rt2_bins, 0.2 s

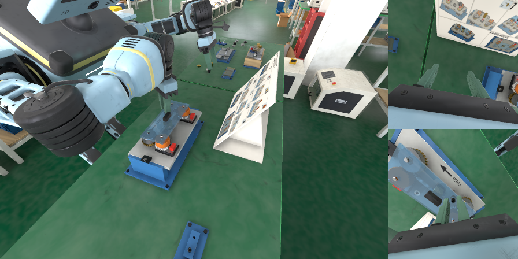R 409 -8 154, 0 0 -100, -85 53 0, 18. L 478 328 197, 31 0 -95, 1 -100 0, 68. Base. Camera 683 -446 533, -25 68 -69, 93 36 2

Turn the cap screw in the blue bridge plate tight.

0 128 128 128 128 128 132 255 128 128 128 128 128 128 97 128 128 128
